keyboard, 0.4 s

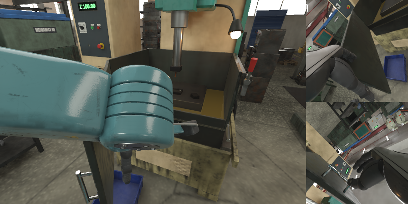R -200 391 162, 32 -15 94, -95 -4 31, 29, tips 15 25 125, 21 69 126, 4 69 125. L -81 251 239, -14 99 9, 51 15 -85, 96, tips 15 12 123, 21 -106 124, 4 -106 125. Head -22 27. Camera 1304, 0 45 89, 100 0 0

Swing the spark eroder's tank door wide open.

R> a2 f3 s5 i1 q1 x1 L> a60 f2 s13 i2 q2 j1
